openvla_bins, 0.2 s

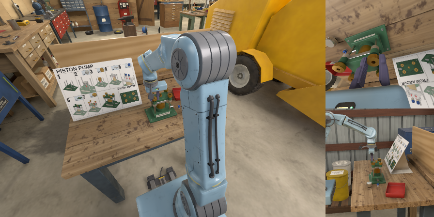R -57 -52 661, 0 72 69, -96 20 -21, 26. Base. Camera 572, 0 -73 -69

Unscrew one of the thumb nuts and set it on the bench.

130 130 126 127 73 73 63 128 128 128
